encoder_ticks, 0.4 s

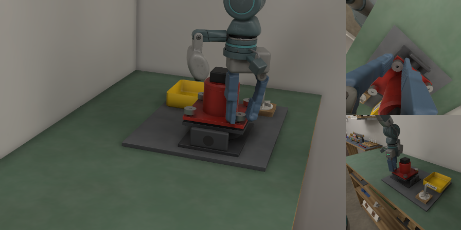R joints -17 35 111 0 33 66, 519 153 90, 0 0 -100, 75 66 1, 25. Torso joints 256. Camera 40 1086 488, 53 -77 -36, -82 -58 4
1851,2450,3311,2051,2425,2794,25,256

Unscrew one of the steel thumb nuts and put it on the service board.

1848,2439,3334,2051,2416,2241,0,256
